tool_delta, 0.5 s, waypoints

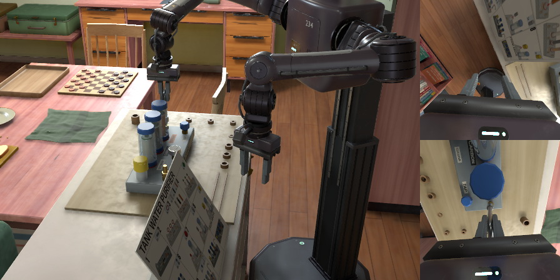R -168 746 1663, 0 100 -1, -99 0 15, 11. L 112 695 1072, -1 100 0, -78 -1 63, 54. Base. Camera 922, 0 49 87, 100 0 0

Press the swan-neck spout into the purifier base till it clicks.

R500501505499500499489 L500500500 B500500500
